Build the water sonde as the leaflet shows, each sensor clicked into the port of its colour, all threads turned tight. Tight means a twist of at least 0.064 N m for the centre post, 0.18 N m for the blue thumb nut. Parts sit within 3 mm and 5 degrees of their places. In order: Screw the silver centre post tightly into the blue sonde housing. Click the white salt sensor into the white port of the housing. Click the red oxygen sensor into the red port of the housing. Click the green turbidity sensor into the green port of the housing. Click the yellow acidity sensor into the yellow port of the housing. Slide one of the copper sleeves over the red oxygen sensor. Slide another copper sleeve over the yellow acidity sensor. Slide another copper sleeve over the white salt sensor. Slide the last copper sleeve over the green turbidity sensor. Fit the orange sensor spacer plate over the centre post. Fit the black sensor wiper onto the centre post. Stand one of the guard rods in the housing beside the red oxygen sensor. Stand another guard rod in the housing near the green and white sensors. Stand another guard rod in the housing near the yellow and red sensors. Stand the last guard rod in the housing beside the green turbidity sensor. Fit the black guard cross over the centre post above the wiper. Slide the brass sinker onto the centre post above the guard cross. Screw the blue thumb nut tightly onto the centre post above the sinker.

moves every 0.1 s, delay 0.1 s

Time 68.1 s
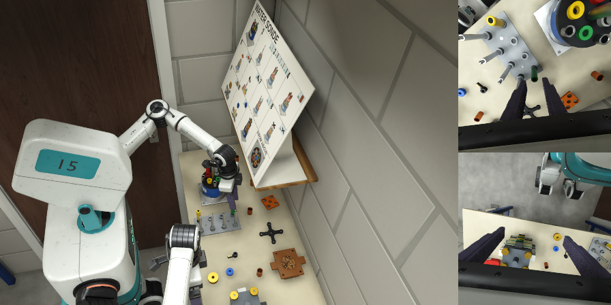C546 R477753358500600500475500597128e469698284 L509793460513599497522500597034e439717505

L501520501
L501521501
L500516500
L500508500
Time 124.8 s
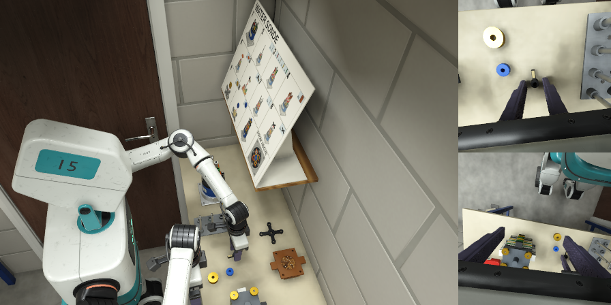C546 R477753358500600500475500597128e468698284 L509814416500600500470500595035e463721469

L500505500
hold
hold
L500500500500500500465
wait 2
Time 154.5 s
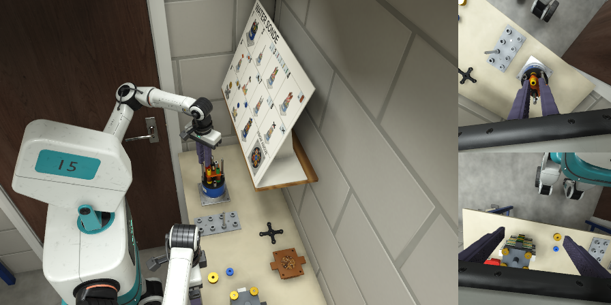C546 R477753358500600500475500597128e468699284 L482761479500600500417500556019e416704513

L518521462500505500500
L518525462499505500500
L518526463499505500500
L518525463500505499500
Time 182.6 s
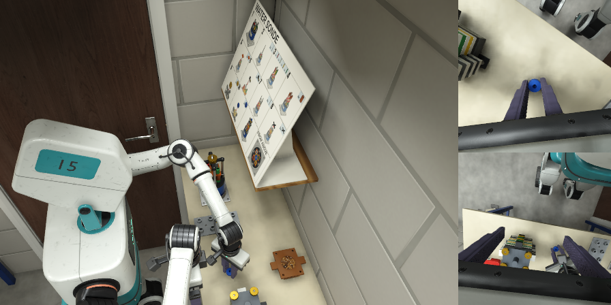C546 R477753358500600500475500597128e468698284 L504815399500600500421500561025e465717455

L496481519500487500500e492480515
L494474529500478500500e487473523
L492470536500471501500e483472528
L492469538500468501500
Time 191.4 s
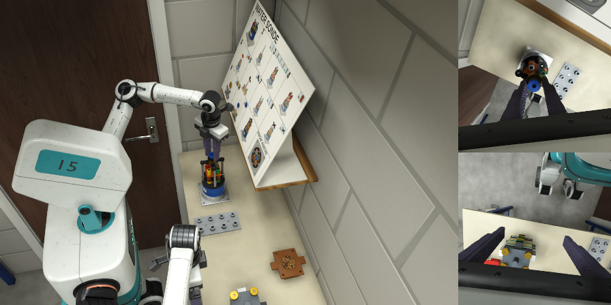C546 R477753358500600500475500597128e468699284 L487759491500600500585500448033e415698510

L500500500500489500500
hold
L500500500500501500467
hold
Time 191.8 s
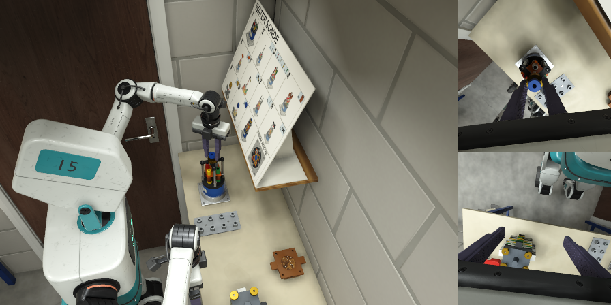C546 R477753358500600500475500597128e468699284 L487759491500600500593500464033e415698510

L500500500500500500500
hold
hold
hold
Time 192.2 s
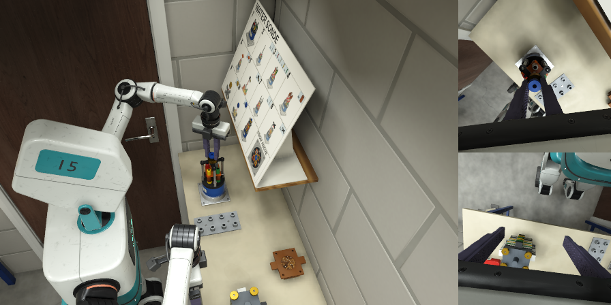C546 R477753358500600500475500597128e468699284 L487759491500600500593500464025e415698510

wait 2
L500500500500523500500
L500500500500545500500
L500500500500552500500
L500500500500553500500
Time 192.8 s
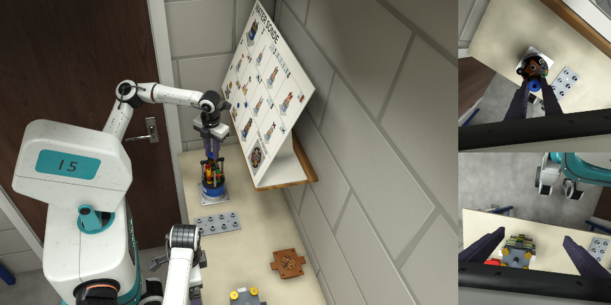C546 R477753358500600500475500597128e468699284 L487759491500600500569500428025e415701512

L500500500500554500500e502505502
L500500500500553500500
L500500500500553500500
L500500500500553500500
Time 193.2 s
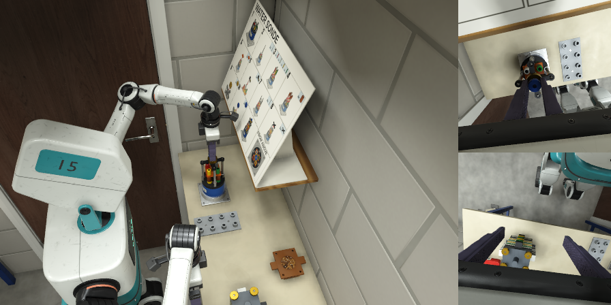C546 R477753358500600500475500597128e468699284 L487759491500600500495500400025e416704513

L501500499500553500500e502504502
L501499499500553500500
L500499499500554500500
L500499499500554500500
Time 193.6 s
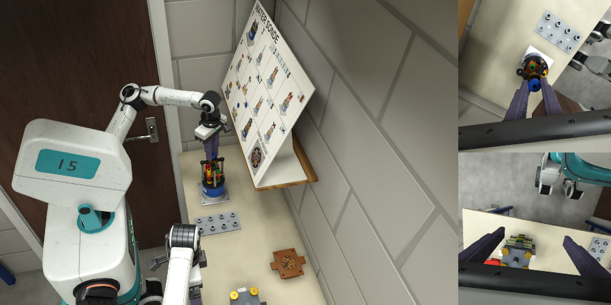C546 R477753358500600500475500597128e469698284 L487759491500600500424500435025e417706514

L500499499500553500500e501503501
L500499499500553500500
L500499499500553500500
L500499499500553500500
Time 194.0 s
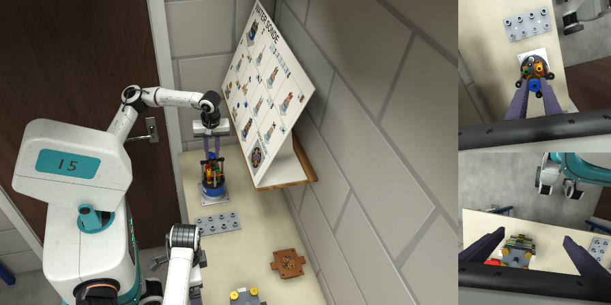C546 R477753358500600500475500597128e469698284 L487759491500600500401500510025e418709515

L500499499500554500500e501502500
L500499499500554500500
L500499499500553500500
L500499499499553500500
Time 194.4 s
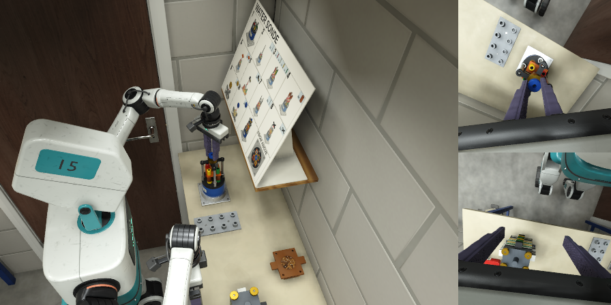C546 R477753358500600500475500597128e468699284 L487759491500600501440500580025e419711515

L500499499500553500500e502504501
L500499499500550500510
L500499500500531500507
hold
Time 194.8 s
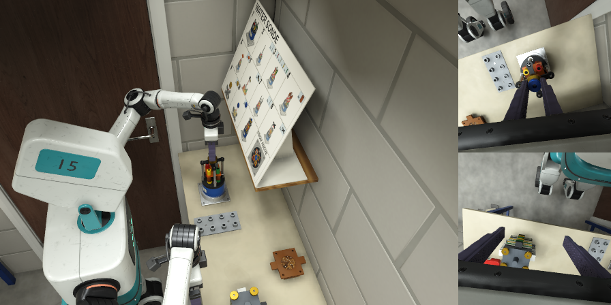C546 R477753358500600500475500597128e468698284 L487759491500600500510500600026e419713516

L500500500500501500500
L500500500500496500500
L500500500500477500500e499496499
L500500500500457500500
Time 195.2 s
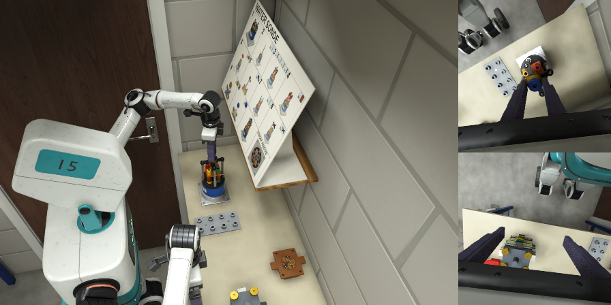C546 R477753358500600500475500597128e468698284 L487759491500600500506500600032e419712516

L500500500500449500500
L500500500500447500500e498496499
L500500500500447500500
L500500500500447500500e497493498
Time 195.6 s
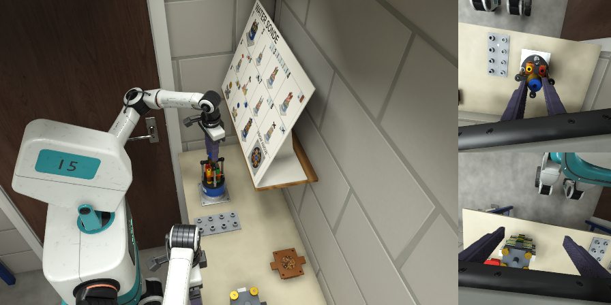C546 R477753358500600500475500597128e469699284 L487759491500600501435499576032e419710515

L500501500499447500500
L500500500500447500500
L500500500500446500500
L500500500500446500500e497494499
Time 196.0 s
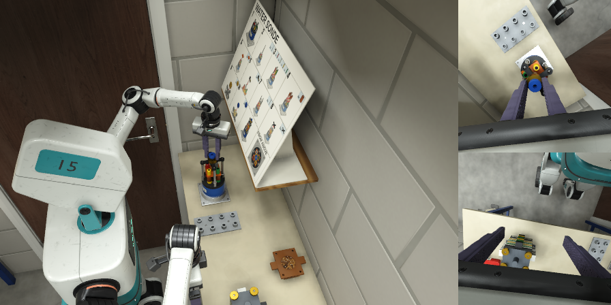C546 R477753358500600500475500597128e468699284 L487759491499600500400499505032e418708514

L500500500500447499500
L500500500500447500500
L500500500500447500500e497494498
L500500500500447500500
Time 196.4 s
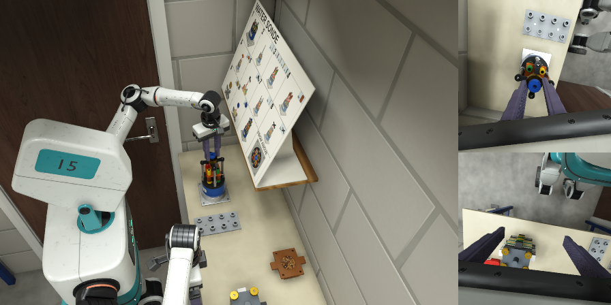C546 R477753358500600500475500597128e469698284 L487759491499600500428499430032e417705514

L499499500500447500500
L500500500500447500500e497493497
L500500500500447500500
L500499500500447500500
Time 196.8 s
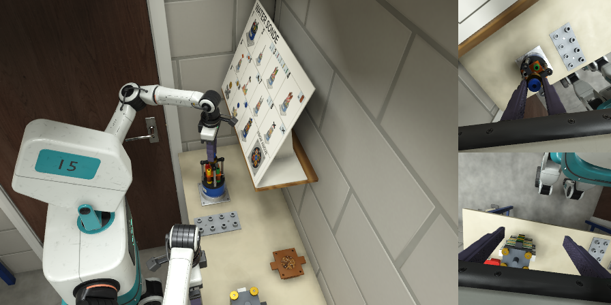C546 R477753358500600500475500597128e468699284 L487759491500600500501500400032e416703513

L500500500501447500500
L500500500500447500500e498491496
L500500500500447500500
L500500500500450500500
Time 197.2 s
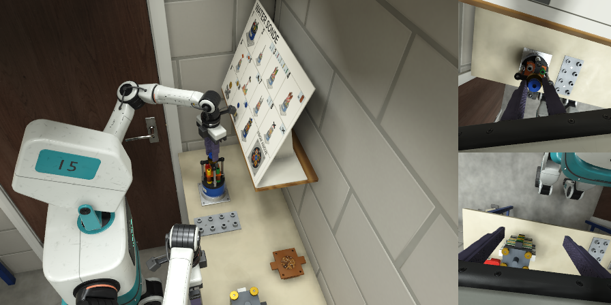C546 R477753358500600500475500597128e468698284 L487759491500600500573500432032e415699511

L500500500500469500500
L500500500
hold
L500500500500500500467
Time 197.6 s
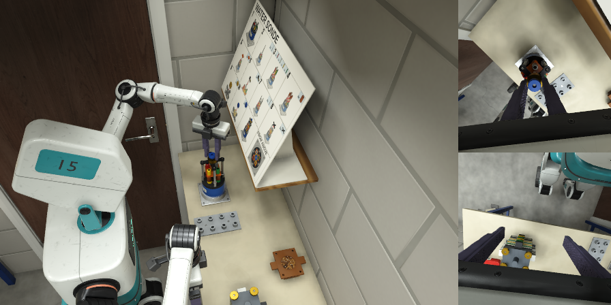C546 R477753358500600500475500597128e468699284 L487759491500600500593500464032e415699511

hold
hold
hold
hold
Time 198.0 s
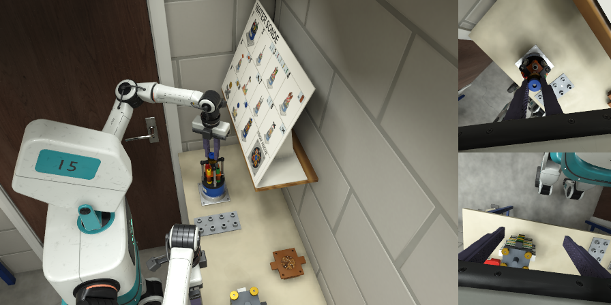C546 R477753358500600500475500597128e468699284 L487759491500600500593500464026e415699511

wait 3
L500500500500523500500
L500500500500545500500
L500500500500552500500e502505502
L501500500500553500500
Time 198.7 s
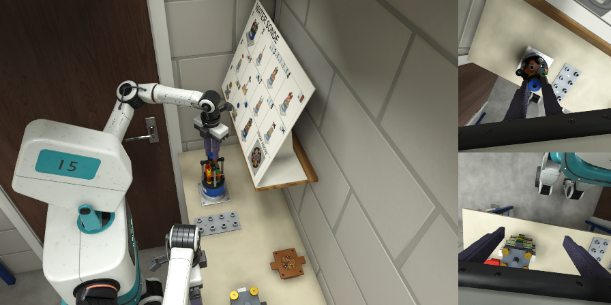C546 R477753358500600500475500597128e468699284 L487759491500600500562500421026e415701512

L501500500500554500500
L501500500500553500500
L501500500500553500500e501504502
L501500500500553500500
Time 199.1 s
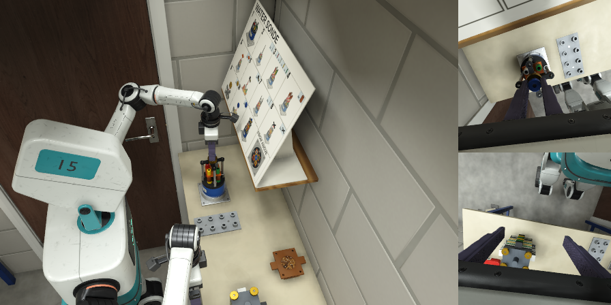C546 R477753358500600500475500597128e468698284 L487759491500600500485500401026e416704513

L501500499500553500500
L501500499500554500500
L501500499500554500500e502504501
L501500499500553500500
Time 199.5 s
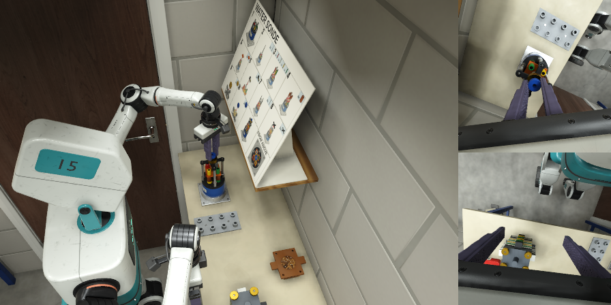C546 R477753358500600500475500597128e468698284 L487759491499600500418500443026e417706514

L501500499499553500500
L500500499499553500500e501505502
L500500499500553500500
L500500499500554500500
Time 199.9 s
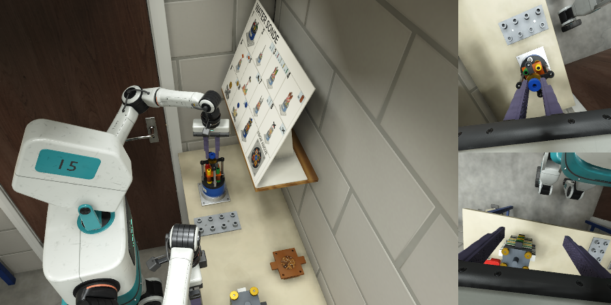C546 R477753358500600500475500597128e468698284 L487759491500600501402500520026e418709515

L500500499499554500500e501504501
L500500499499553500500
L500500499500553500500
L500499499500553500500
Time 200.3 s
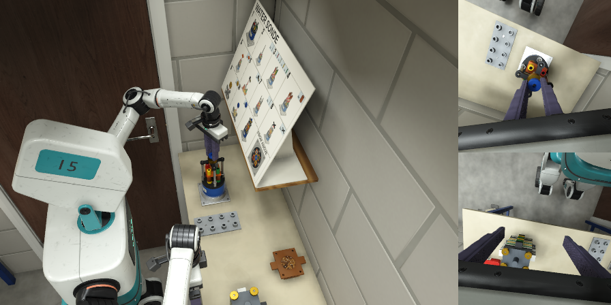C546 R477753358500600500475500597128e468699284 L487759491500600500448500585026e419711515

L500499499500553500500e501503501
L500499499500550500510
L500499500500531500507
L500499500500511500500
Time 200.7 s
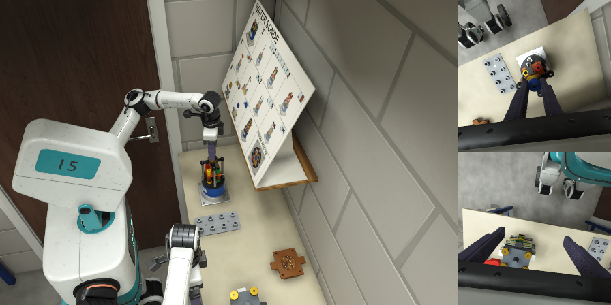C546 R477753358500600500475500597128e468698284 L487759491500600500512500599026e419713516

hold
hold
hold
L500501500500496500500
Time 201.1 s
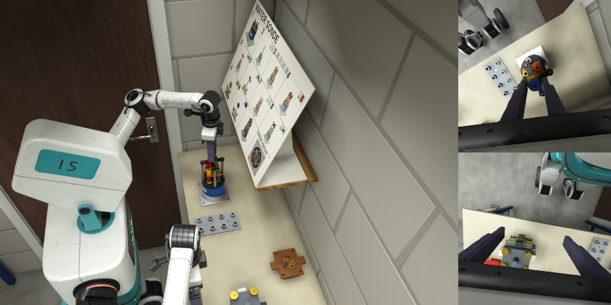C546 R477753358500600500475500597128e468698284 L487759491500600500514500599033e419713516

L500501500500477500500
L500500500500457500500e498493498
L500500500500448500500
L499499500500447500500
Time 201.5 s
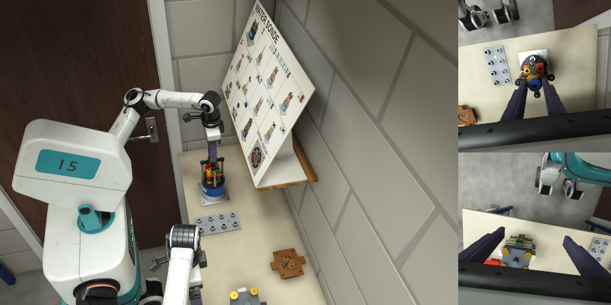C546 R477753358500600500475500597128e468699284 L487759491500600501460500592033e419711515

L500500500500447500500
L500500500500447500500e498495499
L500500500499447500500
L500500500499447500500
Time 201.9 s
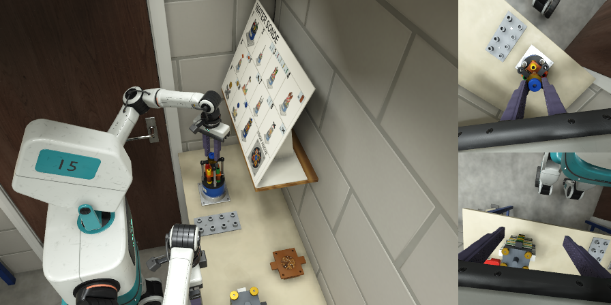C546 R477753358500600500475500597128e468698284 L487759491500600500406500534033e418709515

L500501500500447500500e498494498
L500500500500447500500
L500499500500447500500
L500500500500446500500
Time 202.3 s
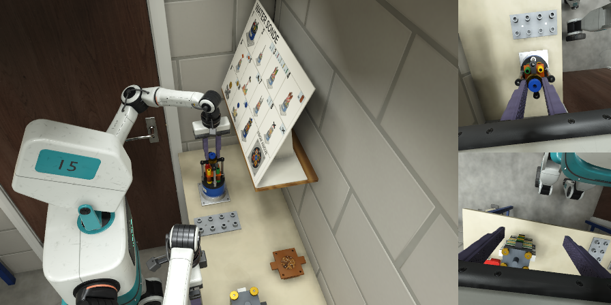C546 R477753358500600500475500597128e468699284 L487759491500600500410500456033e417707514

L500500500500446500500e497491497
L500500500500447500500
L500499500501447500500
L500500500501447500500
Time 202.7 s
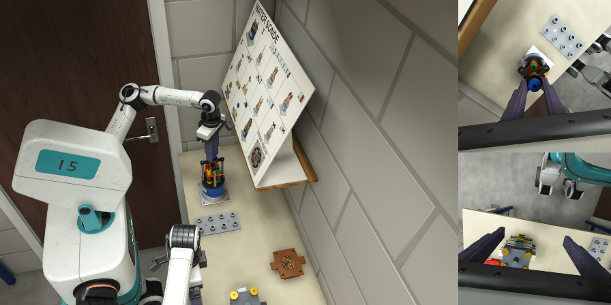C546 R477753358500600500475500597128e468698284 L487759491500600500471500404033e417704513

L500500500500447500500
L500500500500447500500e497493497
L500500500500447500500
L500500500500447500500
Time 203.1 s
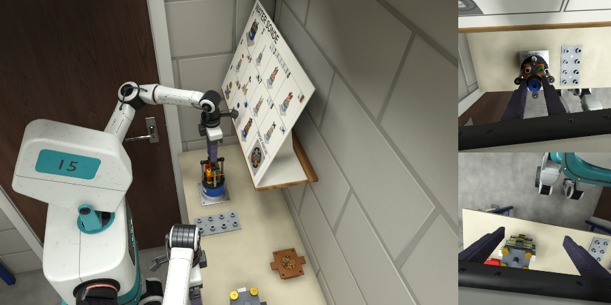C546 R477753358500600500475500597128e468699284 L487759491500600500550500413033e416701512

L500500500500447500500e497492497
L500500500501451500500
L500500499501469500500
hold
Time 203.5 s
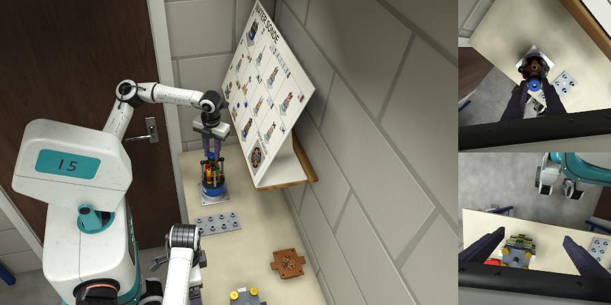C546 R477753358500600500475500597128e468698284 L487759491500600500593500463033e415699511

hold
L500500501500500500467
hold
L500500500
hold
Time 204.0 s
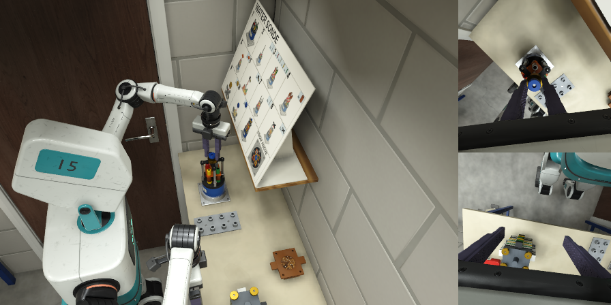C546 R477753358500600500475500597128e469698284 L487759491500600500593500464026e415699511

hold
hold
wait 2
L500500500499523500500
L500500500499546500500
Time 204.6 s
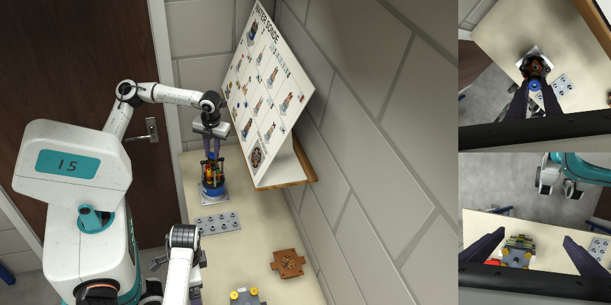C546 R477753358500600500475500597128e468698284 L487759491500600500587500451026e415699511

L500500499500553500500e501506503
L500500499500553500500
L500500500499553500500
L500500500499553500500e501505502
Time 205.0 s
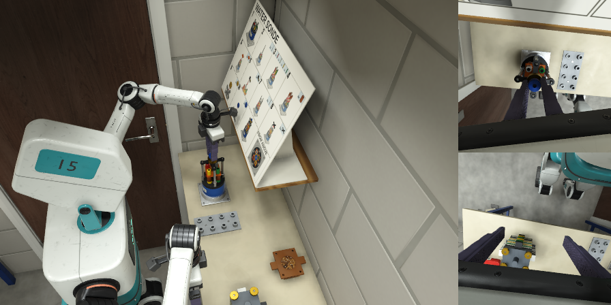C546 R477753358500600500475500597128e468698284 L487759491500600500525500403026e416703513

L500500499500553500500
L500500499500553500500
L500500500499553500500
L500500499499553500500e502505502
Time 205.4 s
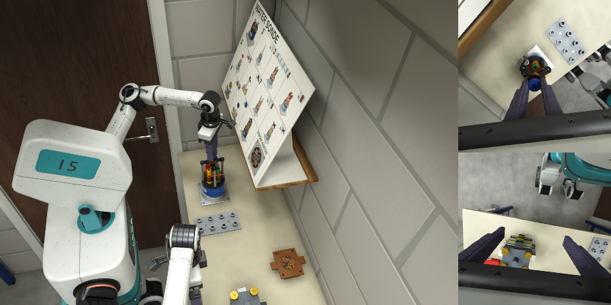C546 R477753358500600500475500597128e468699284 L487759491500600500447500415026e417705514

L500500499500553500500
L500500499500554500500
L500500500499554501500
L500500500500553501500e502502500
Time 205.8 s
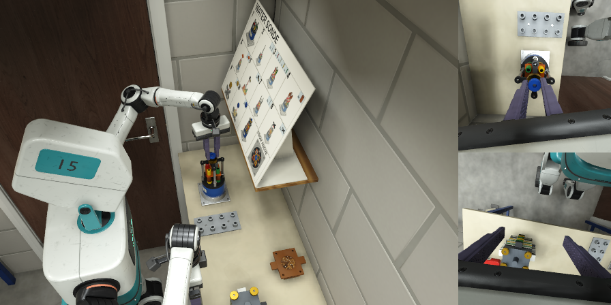C546 R477753358500600500475500597128e468698284 L487759491500600500402500481026e418708515

L500500499500553500500
L500500499500553500500
L500500499500553501500
L500500500500553501500
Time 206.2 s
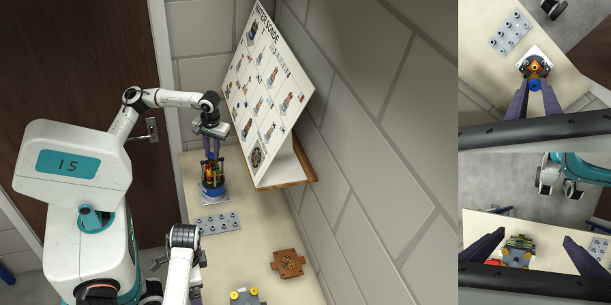C546 R477753358500600500475500597128e468698284 L487759491500600500418500557026e418710515

L500500500500554500500e501501500
L500499500500554500500
L500499499500553500500
L500499500500549500510
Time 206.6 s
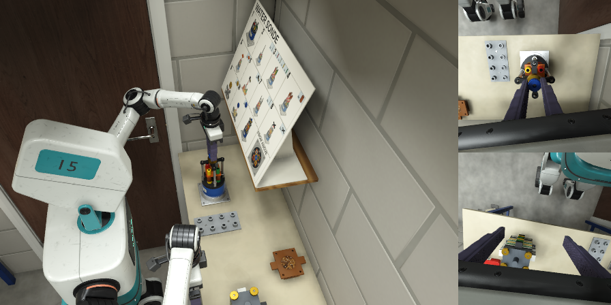C546 R477753358500600500475500597128e468699284 L487759491500600500486500599026e419712516

L500499500500531500507
hold
hold
L500500500500496500500
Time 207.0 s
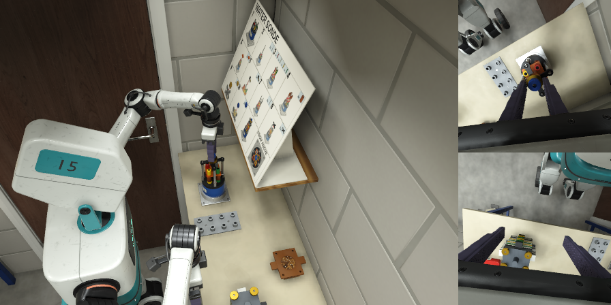C546 R477753358500600500475500597128e468699284 L487759491500600500513500599032e419713516

L500501500500477500500
L500501500500457500500e499493498
L500500500500449500500
L500499500500447500500
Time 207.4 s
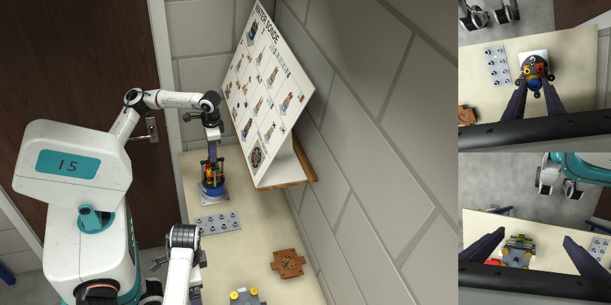C546 R477753358500600500475500597128e468699284 L487759491500600500460500592033e418711515

L500500500500447500500
L500500500500447500500e499494498
L500500499500447500500
L500500500500447500500
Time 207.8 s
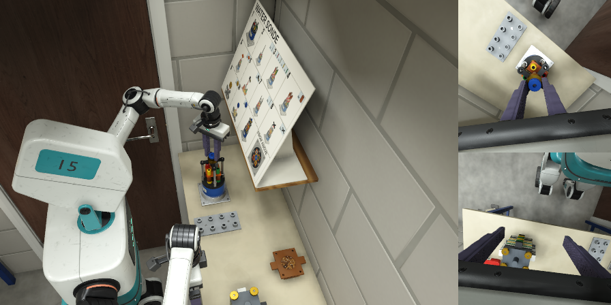C546 R477753358500600500475500597128e468699284 L487759491500600500406500534033e418709515

L500500500500447500500
L500500500500446500500e497493498
L500500500500446500500
L500500500500447500500
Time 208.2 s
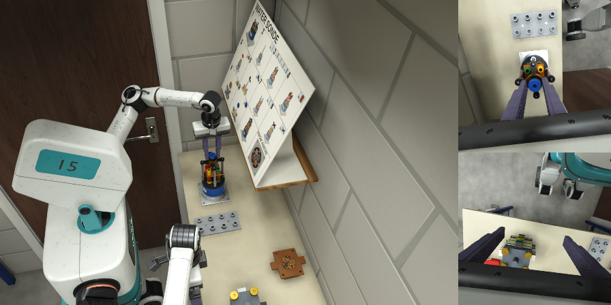C546 R477753358500600500475500597128e468699284 L487759491500600500411500455033e418707514

L500500500500447500500
L500500500500447499500e497493498
L500500500500447499500
L500500500500447500500
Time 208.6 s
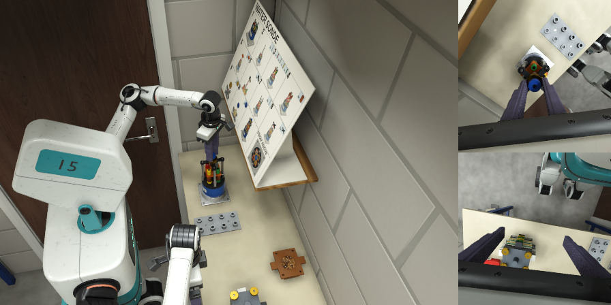C546 R477753358500600500475500597128e468699284 L487759491500600500471500404033e416704513

L500500500500447500500e498493497
L500500500500447500500
L500500500500447500500
L500500500500447500500
